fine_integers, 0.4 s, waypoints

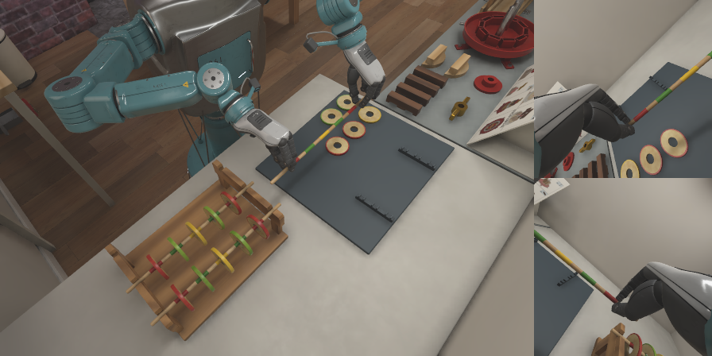R 661 -164 178, 42 6 -91, 90 13 42, 0, tips 15 36 124, 17 54 125, 6 45 66. L 630 91 177, -1 0 -100, -99 -14 0, 0, tips 15 -35 125, 16 -54 126, 6 -44 66. Base. Camera 979 -421 742, -47 30 -83, 62 78 -7
66083,-16391,17834,18503,21258,4649,0,1501,3553,12442,1656,5439,12531,622,4451,6640,62964,9122,17736,23709,-20610,-114,0,1526,-3534,12492,1636,-5403,12594,649,-4379,6633,0,0,0

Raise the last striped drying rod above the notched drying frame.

56142,-26062,15235,18590,21169,4619,0,1595,4025,12320,1714,5028,12408,621,4451,6628,53263,-542,15162,23607,-20704,16,0,1673,-4116,12352,1728,-4832,12416,643,-4379,6707,-13,12,-2
